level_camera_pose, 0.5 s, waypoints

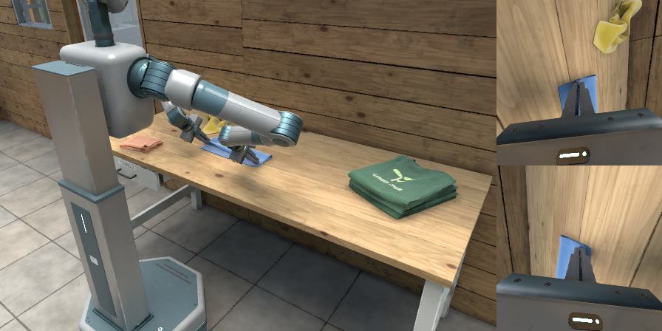R 8 816 1581, 41 72 56, -43 70 -58, 3. L -233 815 1803, 41 72 56, 43 -69 58, 5. Base. Camera 1648, -1 47 88, 100 3 0
R502704645541572556457570442003 L442704701541572556543431558005 B500500500

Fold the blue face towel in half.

R502704645541572556457570443013 L442704701541572556543430558007 B500499500
